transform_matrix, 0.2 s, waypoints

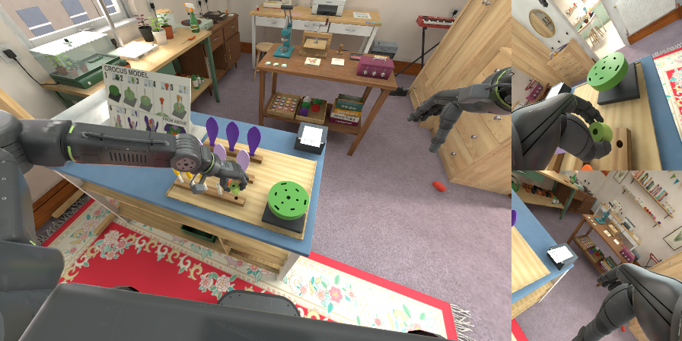R 476 -309 332, 0 0 -100, 100 0 0, 81, tips 13 -10 103, 18 89 104, 3 90 105, -11 90 102, -24 88 86. L 431 113 102, 0 0 -100, -42 91 0, 27, tips 13 -20 104, 20 -59 105, 5 -60 105, -8 -35 52, -18 -33 47. Base. Head 7 52. Camera 128 9 588, 61 7 -79, 12 -99 0
right matrix: -0.002 1.000 -0.001 0.476 1.000 0.002 0.000 -0.309 0.000 -0.001 -1.000 0.332; gripper: 0.081; thumb: 0.013 -0.010 0.103; index: 0.018 0.089 0.104; middle: 0.003 0.090 0.105; ring: -0.011 0.090 0.102; little: -0.024 0.088 0.086
left matrix: -0.908 -0.419 -0.002 0.431 -0.419 0.908 -0.004 0.113 0.003 -0.003 -1.000 0.102; gripper: 0.027; thumb: 0.013 -0.020 0.104; index: 0.020 -0.059 0.105; middle: 0.005 -0.060 0.105; ring: -0.008 -0.035 0.052; little: -0.018 -0.033 0.047
base: 0.000 0.000 0.000
head: 0.120 0.902

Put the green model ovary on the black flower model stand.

left matrix: -0.917 -0.398 -0.011 0.433 -0.398 0.917 0.027 0.080 0.000 0.029 -1.000 0.130; gripper: 0.012; thumb: 0.013 -0.023 0.104; index: 0.020 -0.058 0.105; middle: 0.005 -0.059 0.105
